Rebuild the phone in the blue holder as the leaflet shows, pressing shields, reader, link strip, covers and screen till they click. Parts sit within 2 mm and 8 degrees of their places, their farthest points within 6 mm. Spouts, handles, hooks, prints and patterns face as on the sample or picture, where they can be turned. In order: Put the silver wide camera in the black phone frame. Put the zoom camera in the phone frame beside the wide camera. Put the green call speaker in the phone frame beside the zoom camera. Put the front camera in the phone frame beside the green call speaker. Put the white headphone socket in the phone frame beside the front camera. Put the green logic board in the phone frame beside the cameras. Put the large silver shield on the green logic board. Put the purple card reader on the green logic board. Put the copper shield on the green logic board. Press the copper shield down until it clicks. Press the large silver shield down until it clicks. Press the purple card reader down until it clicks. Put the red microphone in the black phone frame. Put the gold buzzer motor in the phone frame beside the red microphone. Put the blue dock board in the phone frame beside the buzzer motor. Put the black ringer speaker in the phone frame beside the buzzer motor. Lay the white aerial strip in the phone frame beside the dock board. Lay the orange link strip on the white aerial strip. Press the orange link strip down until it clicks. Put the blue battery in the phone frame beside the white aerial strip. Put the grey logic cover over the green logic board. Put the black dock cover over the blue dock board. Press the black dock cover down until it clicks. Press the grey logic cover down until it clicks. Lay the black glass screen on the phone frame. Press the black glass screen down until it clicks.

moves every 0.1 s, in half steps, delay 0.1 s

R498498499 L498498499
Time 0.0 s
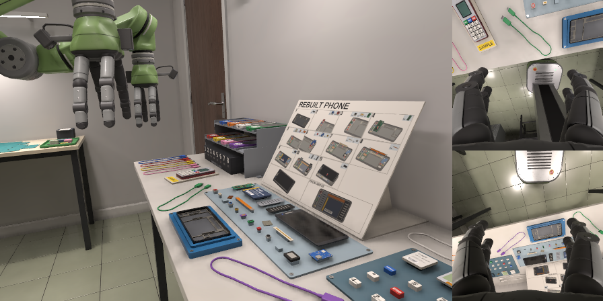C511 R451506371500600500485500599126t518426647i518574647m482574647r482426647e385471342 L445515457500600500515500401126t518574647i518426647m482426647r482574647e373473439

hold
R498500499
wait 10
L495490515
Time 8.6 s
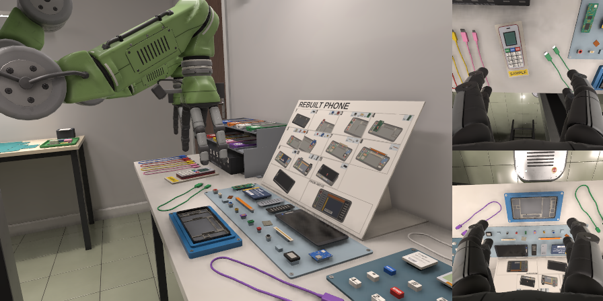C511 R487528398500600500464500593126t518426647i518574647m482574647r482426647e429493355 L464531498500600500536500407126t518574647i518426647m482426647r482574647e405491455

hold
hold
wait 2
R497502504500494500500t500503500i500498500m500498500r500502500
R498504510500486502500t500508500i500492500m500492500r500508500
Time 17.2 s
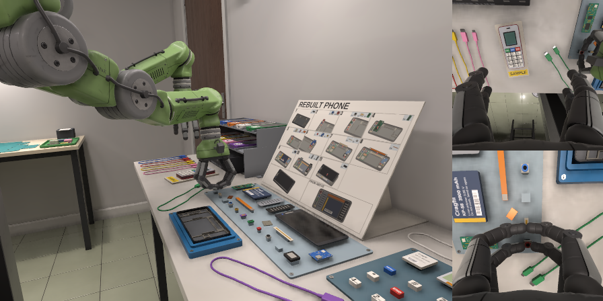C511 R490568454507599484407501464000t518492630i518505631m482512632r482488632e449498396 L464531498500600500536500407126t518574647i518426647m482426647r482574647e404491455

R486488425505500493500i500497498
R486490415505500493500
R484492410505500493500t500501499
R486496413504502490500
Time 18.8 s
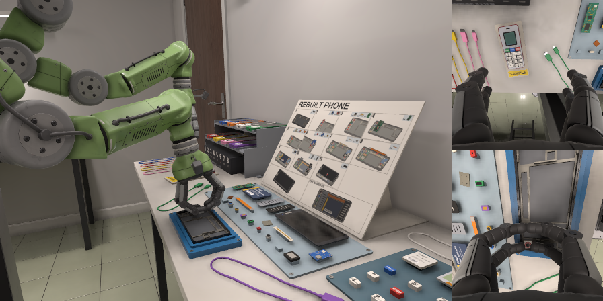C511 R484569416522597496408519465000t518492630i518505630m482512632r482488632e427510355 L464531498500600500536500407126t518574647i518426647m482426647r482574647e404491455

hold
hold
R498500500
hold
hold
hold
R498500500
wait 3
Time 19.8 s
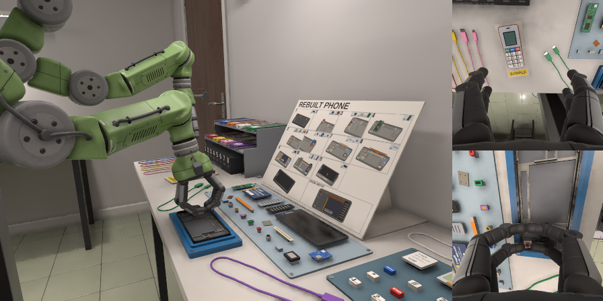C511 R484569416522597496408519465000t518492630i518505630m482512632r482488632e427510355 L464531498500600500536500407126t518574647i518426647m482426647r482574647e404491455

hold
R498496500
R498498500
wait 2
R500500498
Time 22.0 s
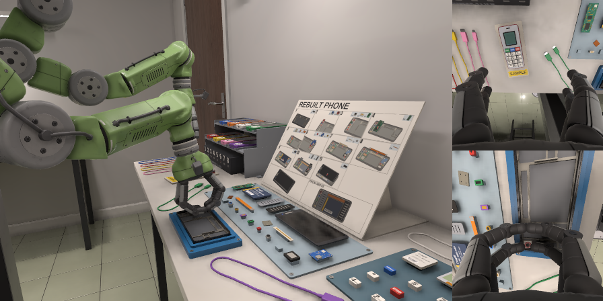C511 R484569416522597496408519465000t518492630i518505630m482512632r482488632e427510355 L464531498500600500536500407126t518574647i518426647m482426647r482574647e404491455

hold
Rt500499500i500501500m500497498r500504498
Rt500495500i500507500m500501498r500500498
Rt500492501i500511501m500503499r500497499
Rm500504499
Rr500497500
Rt500499500i500502500
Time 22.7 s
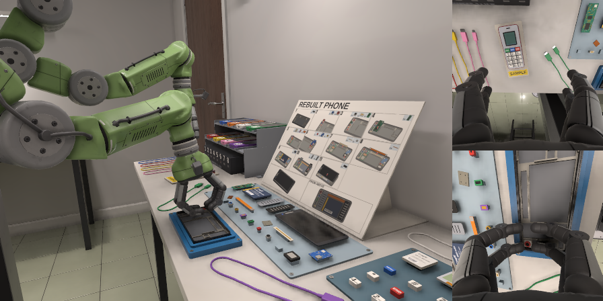C511 R484569416522597496408519465013t518485631i518514631m482514631r482486631e427510355 L464531498500600500536500407126t518574647i518426647m482426647r482574647e404491455

hold
hold
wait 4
R498490500
R500482500t500498500i500502500m500502500r500497500
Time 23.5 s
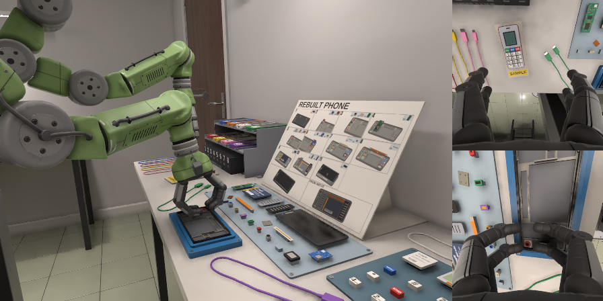C511 R484569416522597496408519465016t518484631i518516631m482516631r482485631e427510355 L464531498500600500536500407126t518574647i518426647m482426647r482574647e404491455

R500482500498500502500t500492500i500508500m500508500r500492500
R502488500496500501500t500487501i500513500m500513500r500486500
R506490503494500501500t500484503i500517504m500517504r500483504
R506490503492500501500t500486508i500519511m500518511r500481511
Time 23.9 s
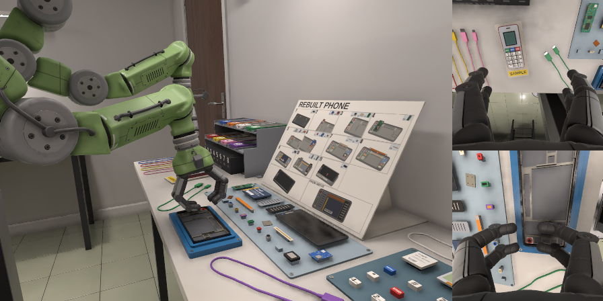C511 R485566417522597494408518465034t518475631i518524631m482525631r482476631e428509356 L464531498500600500536500407126t518574647i518426647m482426647r482574647e404491455

R506490503492500501500t500485514i500517515m500517515r500483515
R508490503494500499500i500512511
R508490503494500499500t500494507r500495506
R506490503492500501500
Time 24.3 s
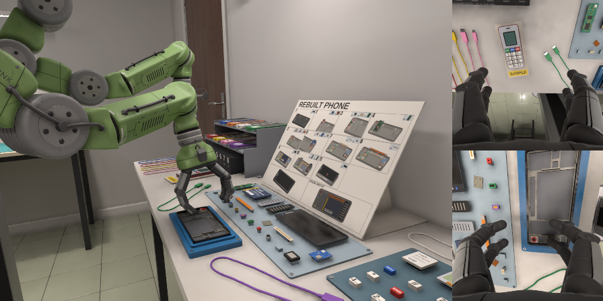C511 R486564417521597489408516464071t518458645i518544646m482544646r482456646e430508360 L464531498500600500536500407126t518574647i518426647m482426647r482574647e404491455

R507490505492500501500
R507492505494500501500t500498500
R508494503494498501500
R508494501494500499500
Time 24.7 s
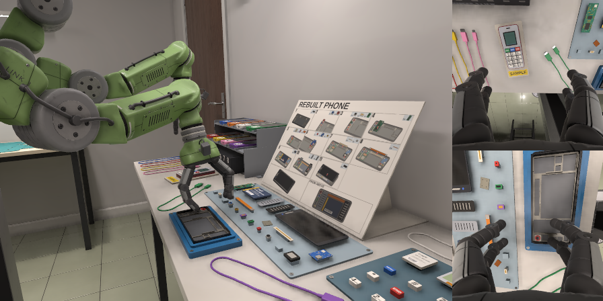C511 R488562419521596482408513462073t518456647i518545646m482544647r482455647e434506365 L464531498500600500536500407126t518574647i518426647m482426647r482574647e404491455

R508494503494500499500
R506494503492500501500
R507494505492500501500
R508496503494500501500
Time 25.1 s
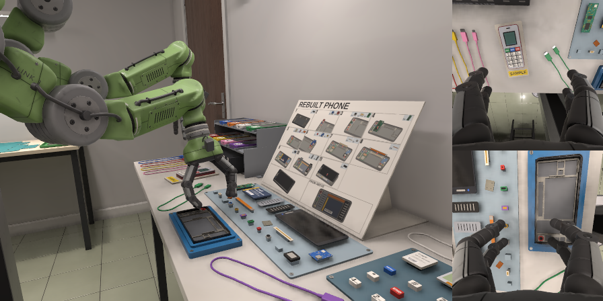C511 R490561420520595477408511462074t518455647i518545646m482544647r482455647e436504369 L464531498500600500536500407126t518574647i518426647m482426647r482574647e404491455

R508498503494500499500
R506498503494500499500
R502500500494500501500
R502502500
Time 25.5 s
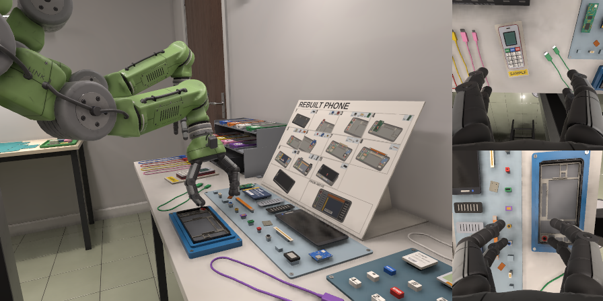C511 R492561420520594472408508462074t518455647i518545646m482544647r482455647e438503372 L464531498500600500536500407126t518574647i518426647m482426647r482574647e404491455

R502506500498498500500
R498510498
R498510498
R498506498
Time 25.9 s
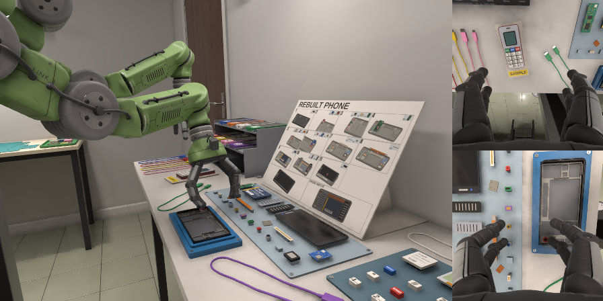C511 R492563420520594472408508461074t518455647i518545646m482544647r482455647e438504373 L464531498500600500536500407126t518574647i518426647m482426647r482574647e404491455

R498504498
hold
R500500500
R502498500
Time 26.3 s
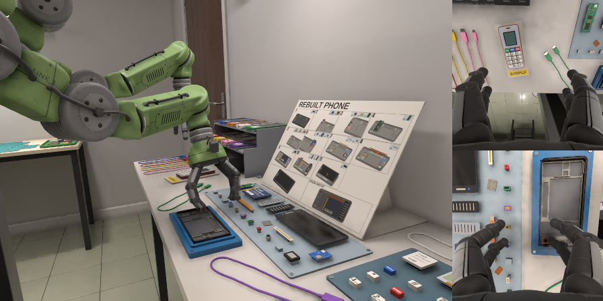C511 R492564420520594472408508461074t518455647i518545646m482544647r482455647e438504373 L464531498500600500536500407126t518574647i518426647m482426647r482574647e404491455

R502498500
R502500500
R502500498
R502500498
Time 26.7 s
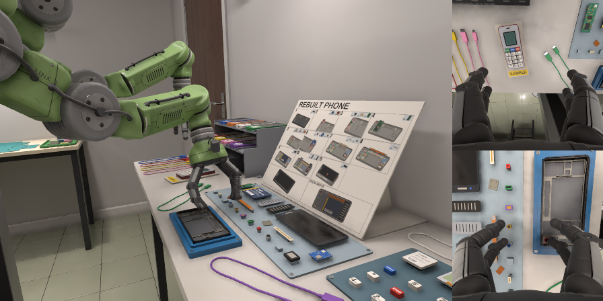C511 R493564421520594472408508461074t518455647i518545646m482544647r482455647e439504373 L464531498500600500536500407126t518574647i518426647m482426647r482574647e404491455

hold
hold
R498494498
R494488497
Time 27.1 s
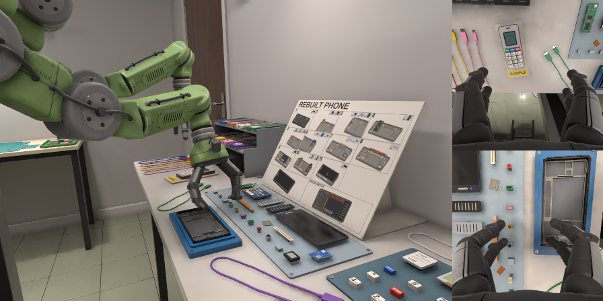C511 R493564421520594472408508461074t518455647i518545646m482544647r482455647e439504373 L464531498500600500536500407126t518574647i518426647m482426647r482574647e404491455

R489482494
R485478493
R489484494
hold
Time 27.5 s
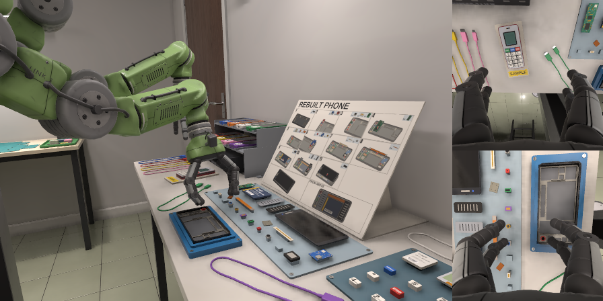C511 R491560420520594472408508461074t518455647i518545646m482544647r482455647e437503372 L464531498500600500536500407126t518574647i518426647m482426647r482574647e404491455

hold
hold
hold
hold
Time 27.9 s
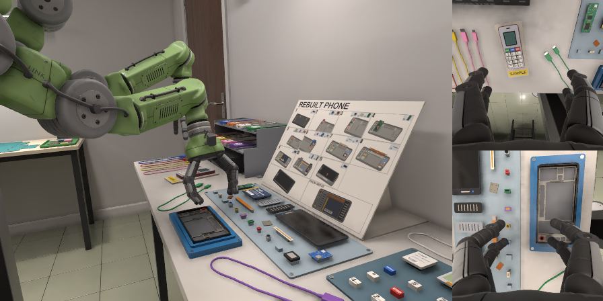C511 R491560420520594472408508461074t518455647i518545646m482544647r482455647e437503372 L464531498500600500536500407126t518574647i518426647m482426647r482574647e404491455

hold
R500500500t500505494i500493493m500494493r500506494
R504500501502502502500t500509489i500488485m500489485r500511486
R508502503503502505500t500512485i500488485m500488485r500512485
R509504506505500505500t500511489i500490490m500490490r500510489
R509506506i500489496m500490496r500510495
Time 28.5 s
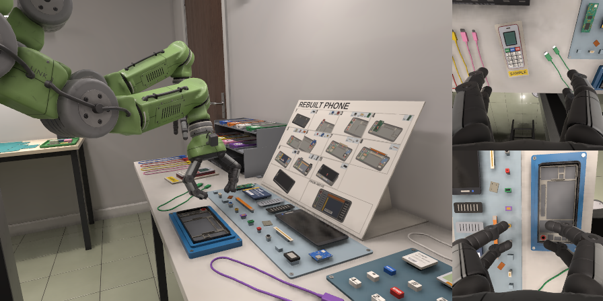C511 R492560421518594473408507462053t518465637i518533634m482533634r482466635e439503373 L464531498500600500536500407126t518574647i518426647m482426647r482574647e404491455

R509506506504500503500t500504498i500490499m500490499r500510499
R511506506506502503500t500503500i500488500m500488500r500512500
R511508506505502505500t500505500i500493500m500493500r500510500
R511506506503500505500t500507500i500495500m500495500r500505500
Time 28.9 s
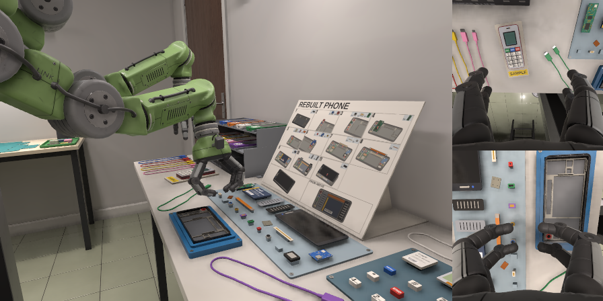C511 R494562423515596476408505462031t518473631i518520631m482520631r482479631e441503375 L464531498500600500536500407126t518574647i518426647m482426647r482574647e404491455

R511508506504500503500t500510500i500496500m500496500r500504500
R511506506504500503500t500500499i500498499m500497499r500502499
R509508506505500505500t500501498i500494497m500493497r500507497
R509508506t500502500i500499500m500499500r500501500
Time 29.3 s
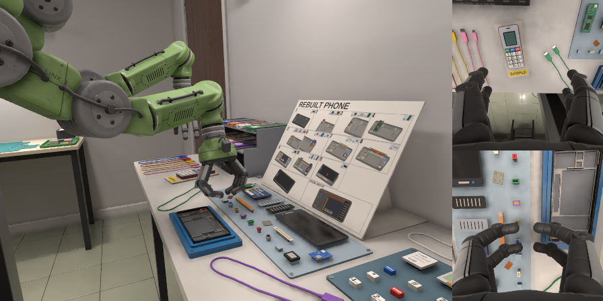C511 R497564424513597478407503462019t518481631i518516630m482516631r482484631e443503376 L464531498500600500536500407126t518574647i518426647m482426647r482574647e404491455

R511508506504502503500t500506501
R511510506506502503500t500501500m500501501r500498501
R511510506505500505500t500502499i500497499m500497499r500503499
R509508506503500505500t500502500i500500501m500501500r500499500
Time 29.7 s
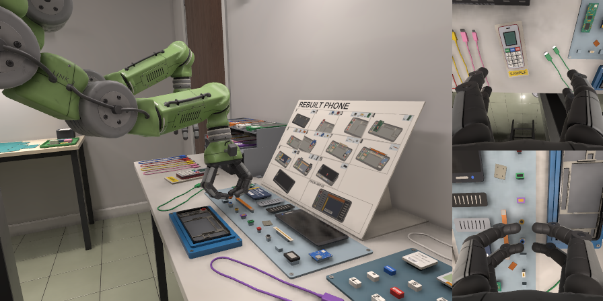C511 R499566426510598481407502463016t518483631i518515630m482514630r482486630e445504377 L464531498500600500536500407126t518574647i518426647m482426647r482574647e404491455

R507508505504500503500
R506506503504500503500i500502501m500502501r500498501
R504504501
R500502498502500500500
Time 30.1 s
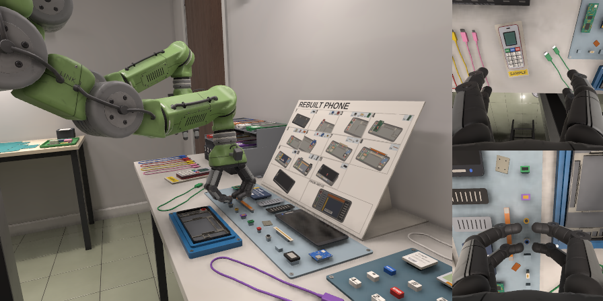C511 R501568428506598483407500463014t518485631i518515631m482515630r482485630e448504379 L464531498500600500536500407126t518574647i518426647m482426647r482574647e404491455

R498500498
hold
hold
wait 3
R498504498
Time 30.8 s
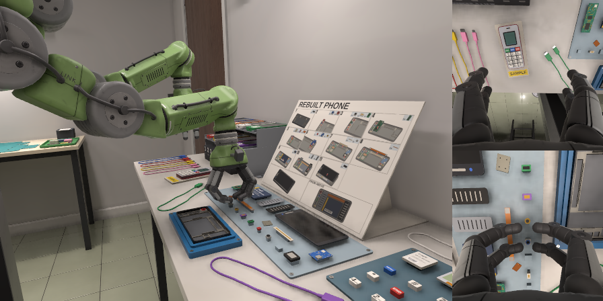C511 R501568428506598484407500463014t518485631i518515631m482515631r482485631e448504379 L464531498500600500536500407126t518574647i518426647m482426647r482574647e404491455

R498510498
R498510500
R498506500
R498504498
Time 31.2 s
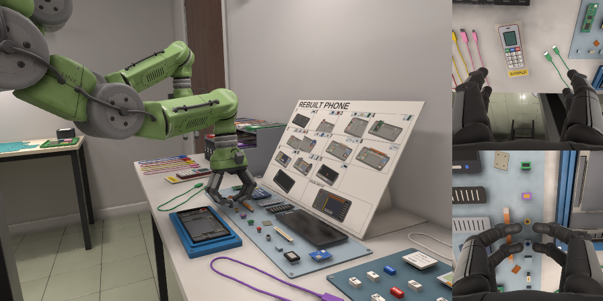C511 R501570428506598484407500463014t518485631i518515631m482515631r482485631e448505379 L464531498500600500536500407126t518574647i518426647m482426647r482574647e404491455

hold
hold
Rt500503500i500497500m500497500r500503500
Rt500505500i500495500m500495500r500505500
Rt500505500i500495500m500495500r500505500
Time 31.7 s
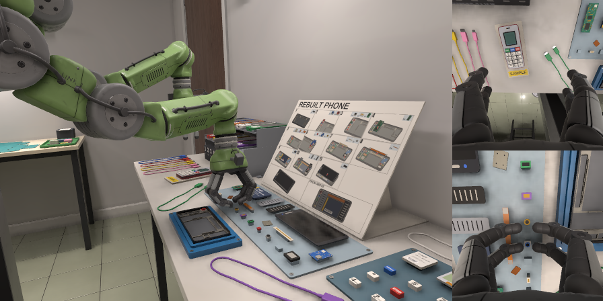C511 R501571428506598484407500463012t518486631i518514631m482514631r482486631e447505379 L464531498500600500536500407126t518574647i518426647m482426647r482574647e404491455

Rt500504500i500495500m500495500r500505500
Rt500503500i500495500m500495500r500505500
Rt500503500i500495500m500500499r500500499
Rt500504500i500495500r500500499
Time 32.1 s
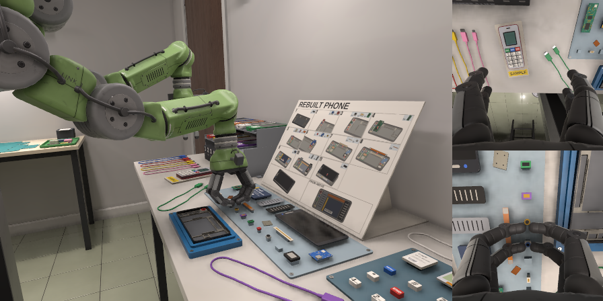C511 R501571428506598484407500463001t518491631i518508631m482511632r482489632e447505379 L464531498500600500536500407126t518574647i518426647m482426647r482574647e404491455

Rt500504500
Rt500501499i500497498m500495498r500505498
Rt500500498i500497497m500494498r500506498
Rt500501498i500496497m500493498r500507498
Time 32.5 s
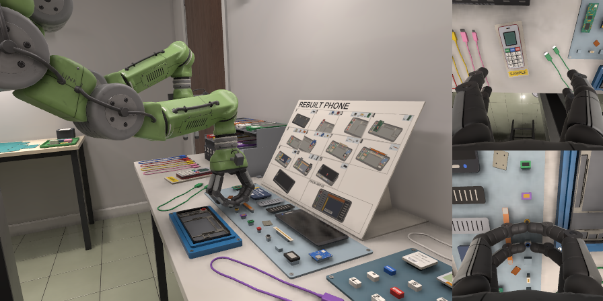C511 R501571427506598484407500463000t518493631i518506631m482511631r482489631e447505379 L464531498500600500536500407126t518574647i518426647m482426647r482574647e404491455

hold
hold
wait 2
R498492498
R495484495
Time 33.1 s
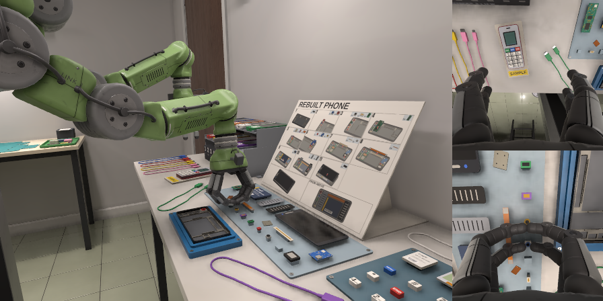C511 R501571428506598484407500463000t518493630i518505630m482511632r482489632e448505379 L464531498500600500536500407126t518574647i518426647m482426647r482574647e404491455

R471480481503502496500
R441482464507500495500
R423486453507500493500
R421490451508500491500
